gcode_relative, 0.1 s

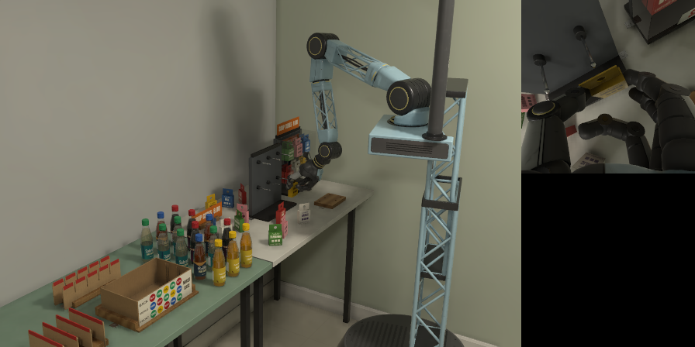R 578 -210 913, 62 -18 -76, -60 -73 -31, 59, tips 0 -37 176, 30 31 179, 0 45 178, -30 -26 127. Base. Camera -190 2467 1901, 32 -90 -31, -94 -33 0

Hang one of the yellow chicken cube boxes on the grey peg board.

G91 G1 X2.1 Y-0.4 Z-0.7 A-0.2 B0.1 C0.0 S43.6
